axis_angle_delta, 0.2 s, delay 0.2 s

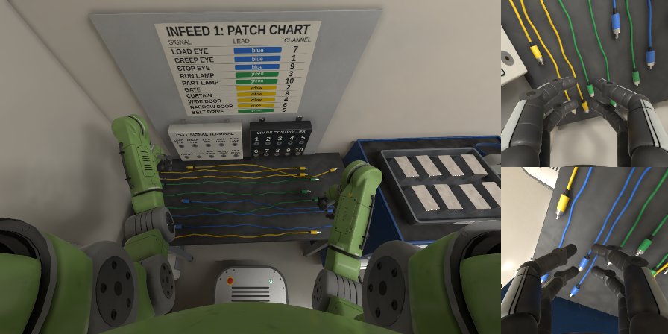R 362 -303 74, -1 2 -100, 87 50 1, 18, tips 18 -17 146, 18 17 147, -18 17 147, -18 -17 147. L 509 364 110, -1 0 -100, -96 28 1, 20, tips 18 18 146, 18 -18 146, -18 -17 146, -18 17 146. Base. Head 0 57. Camera 102 0 786, 54 0 -84, 0 -100 0

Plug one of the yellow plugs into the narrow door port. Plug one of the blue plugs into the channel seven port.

right position: -3.4 -6.2 -1.8; rotation: 0.01 0.02 -1.00 19.3; gripper: 1.9; thumb: 0.0 0.0 0.0; index: 0.0 0.0 0.0; middle: 0.0 0.0 0.0; ring: 0.0 0.0 0.0
left position: 3.3 6.4 -3.1; rotation: -0.02 -0.01 1.00 18.1; gripper: 2.0; thumb: 0.0 0.0 0.0; index: 0.0 0.0 0.0; middle: 0.0 0.0 0.0; ring: 0.0 0.0 0.0
base: 0.0 0.0 0.0
